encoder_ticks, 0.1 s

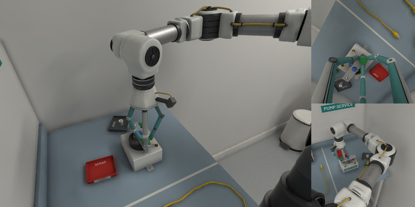R joints 87 11 -91 81 -94 88 -168, 499 101 120, 0 0 -100, 53 85 0, 23, tips 0 -18 199, 15 10 199, -16 8 200. Torso joints 443. Base. Camera 296 476 550, 34 -76 -56, -91 -41 0
3034,2173,1016,2968,984,3048,135,23,0,-18,199,15,10,199,-16,8,200,443,0,0,2048

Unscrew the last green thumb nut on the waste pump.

3034,2170,1016,2969,980,3051,247,8,0,-16,198,12,8,198,-12,6,199,443,0,0,2048
